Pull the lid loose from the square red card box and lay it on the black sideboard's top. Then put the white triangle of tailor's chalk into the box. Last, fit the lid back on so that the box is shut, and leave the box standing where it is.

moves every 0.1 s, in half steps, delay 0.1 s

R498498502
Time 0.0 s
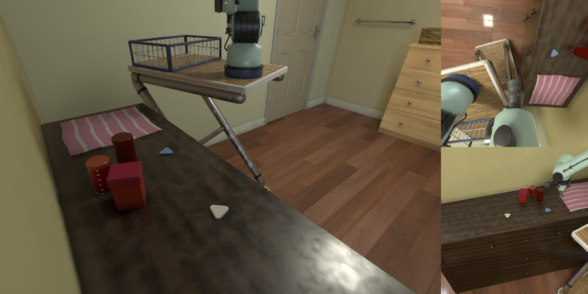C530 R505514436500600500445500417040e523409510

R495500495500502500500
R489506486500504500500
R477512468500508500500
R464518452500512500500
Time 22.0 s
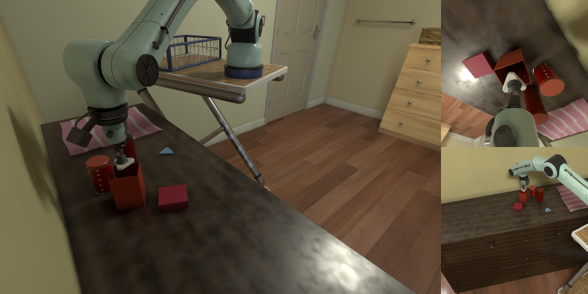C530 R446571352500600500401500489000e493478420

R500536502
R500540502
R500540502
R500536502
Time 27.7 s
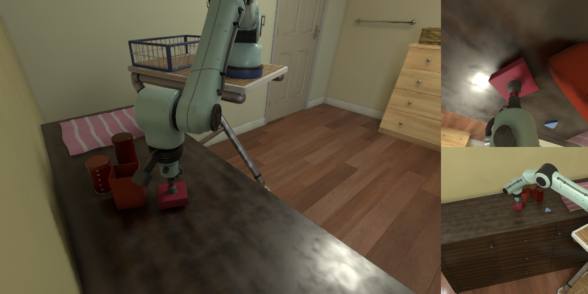C530 R471588351500600500400500506000e509482415

R492412502
R484404503
R464412503
R443428501
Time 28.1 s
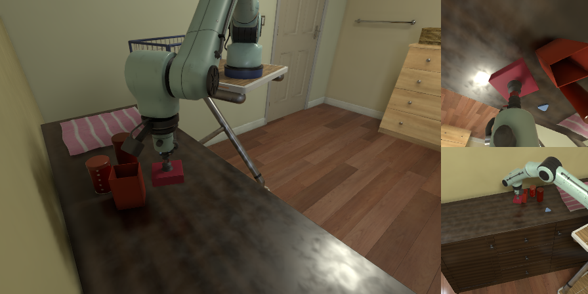C530 R469568351500600500400500506000e508469420

R429458502
R425484503
R435502503
R449506502
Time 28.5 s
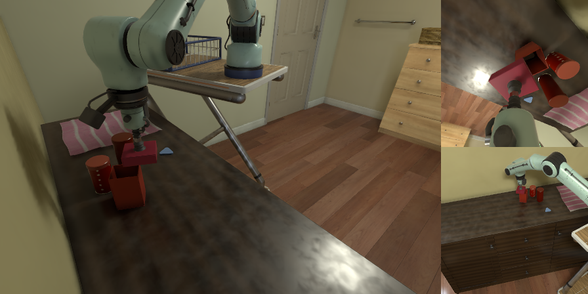C530 R455561351500600500400500506000e501470422

R467510500
R480510502
R490510502500498500500
R494506503
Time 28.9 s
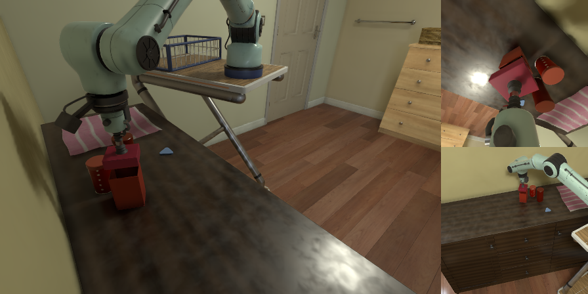C530 R447564351500600500400500506000e495475421

R498502502
hold
hold
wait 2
R501502504496500501500
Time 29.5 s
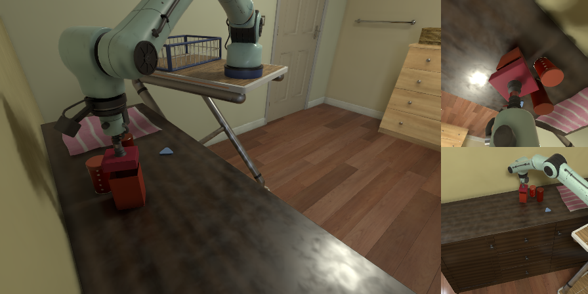C530 R447565351500600500400500505000e495475421

R503506506493500504500
R503508506491500506500
R503510506489500508500
R503510506491500506500
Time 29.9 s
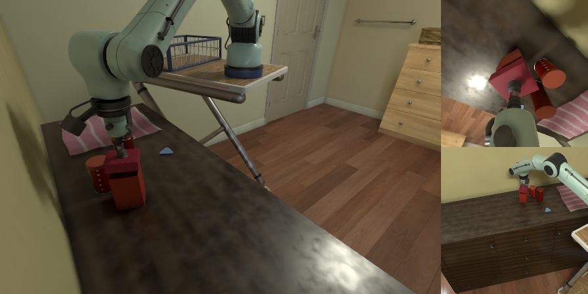C530 R447566352497600495400497505000e496473421

R503506506493500504500
R501504504
R500504502
R498504500
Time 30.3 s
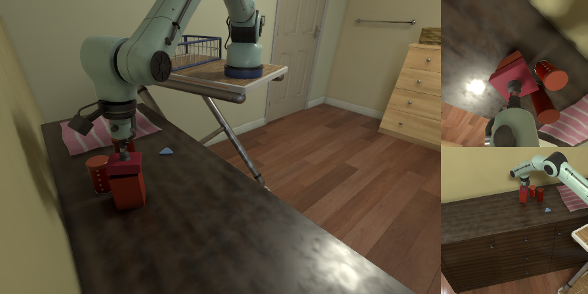C530 R448568352494599491400495506000e498471422

R498502498
R495500497
R495498497
R498500498504500497500
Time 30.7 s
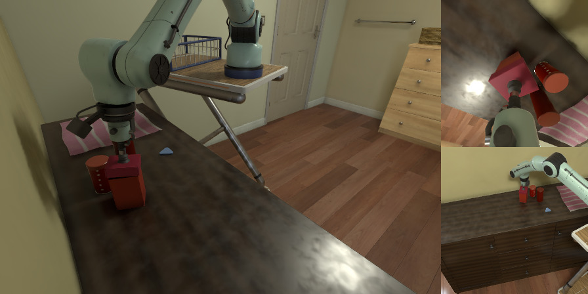C530 R447569351494599491400495506000e497472421

R498502498507500495500
R498502498509500494500
R498502500509500494500
R500502500507500496500
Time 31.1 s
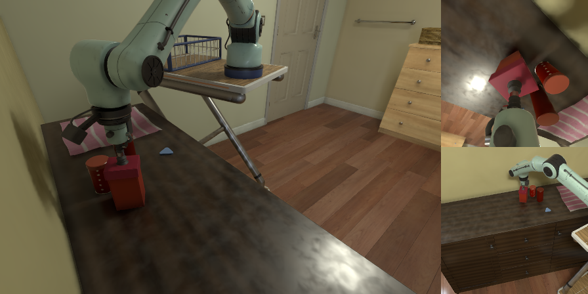C530 R447570351498600496400498505000e496475420

R500504500506500497500
R500502500504500497500
R498502502
hold
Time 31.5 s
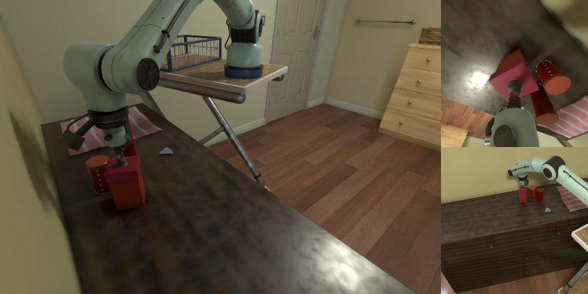C530 R447570350500600500400500505000e494479420

hold
hold
R500506502
R500510502
R500514502
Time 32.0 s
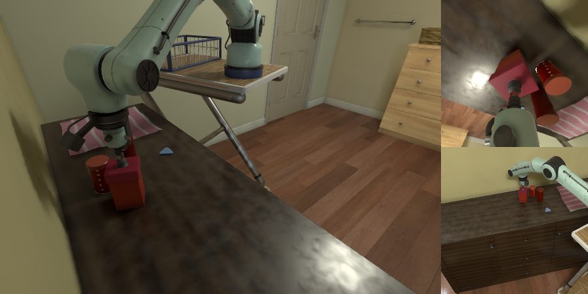C530 R447571351500600500400500505000e494479419

R500516502
R500516502
R500516502
R500514502
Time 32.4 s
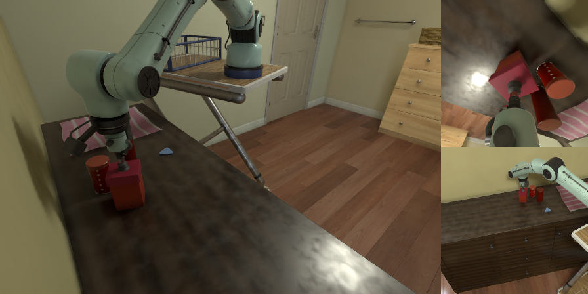C530 R447574351500600500400500505000e494480419

R500510502
hold
R500506502
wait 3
R500500502
R500496502
R500494502
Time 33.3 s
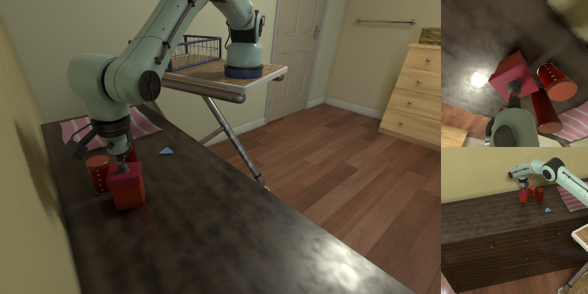C530 R447575351500600500400500505000e494481419

R500490502
hold
R500494502
hold
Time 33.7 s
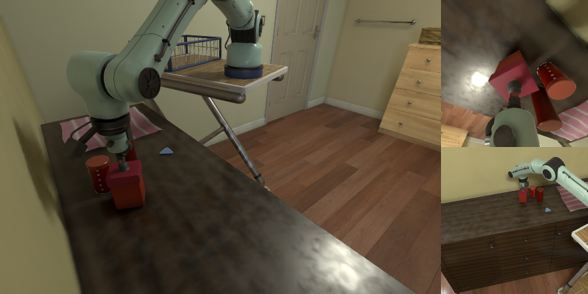C530 R447574351500600500400500505000e494481419

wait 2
R498500502
R498504502
R500504502
R500502502500500500530
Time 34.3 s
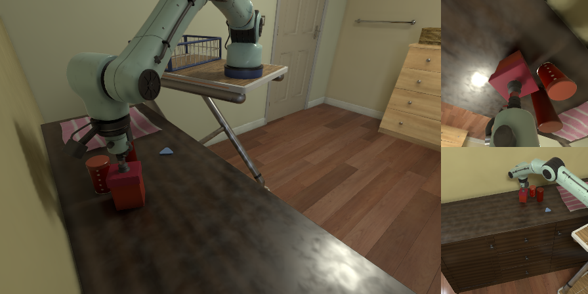C530 R447575351500600500400500505000e494481419

hold
hold
hold
hold
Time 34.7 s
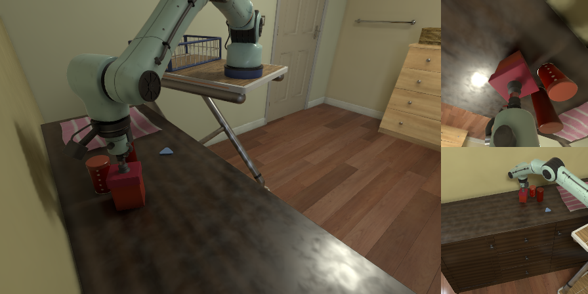C530 R447575351500600500400500505040e494481419

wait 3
R500486502
R500472502
R498452502
R498436502
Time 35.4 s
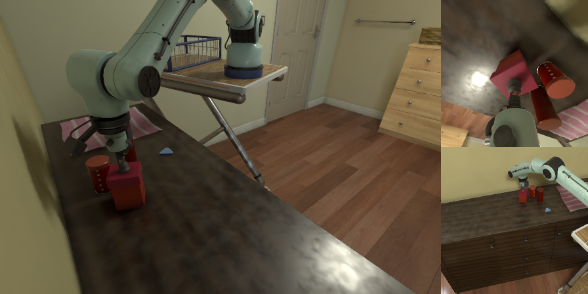C530 R447572351500600500400500505040e494479419

R500432502
R500438502
R498452502
R499466504
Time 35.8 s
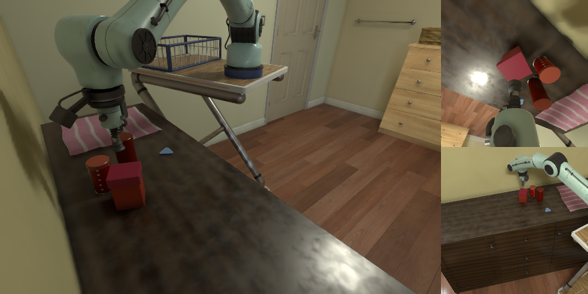C530 R447559351500600500400500505040e495472422

R501478504
R500486502
hold
hold
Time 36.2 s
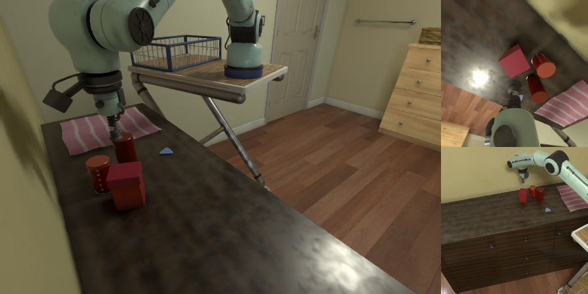C530 R447554351500600500400500505040e496469423

hold
hold
hold
hold
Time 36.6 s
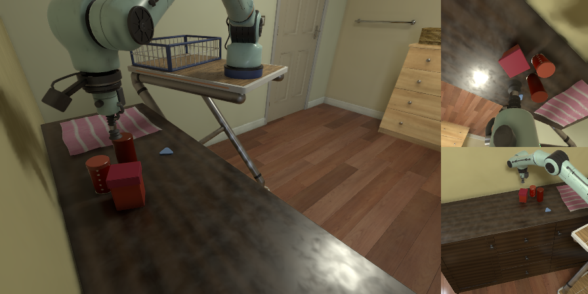C530 R447554351500600500400500505040e496469423

hold
hold
hold
hold
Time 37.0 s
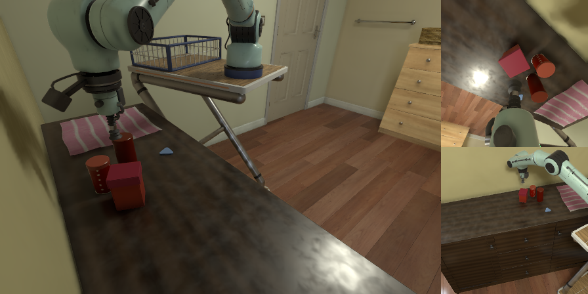C530 R447554351500600500400500505040e496469423

done
